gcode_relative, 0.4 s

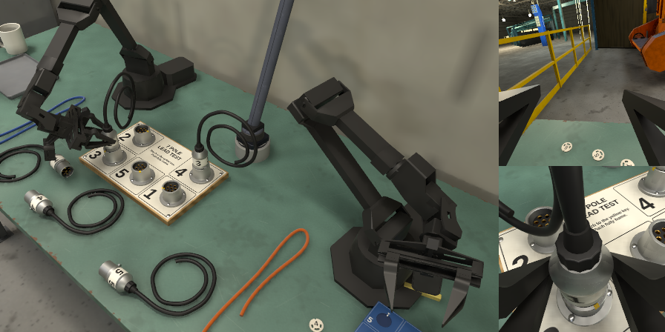R 312 -221 92, -73 29 -61, 36 93 2, 39. L 249 608 229, 93 37 -6, 35 -91 -20, 66. Camera 634 660 794, -50 -53 -68, -73 68 1

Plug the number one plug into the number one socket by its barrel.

T1 G91 G1 X1.3 Y1.9 Z1.8 A-2.8 B-0.1 C0.0 S34.8
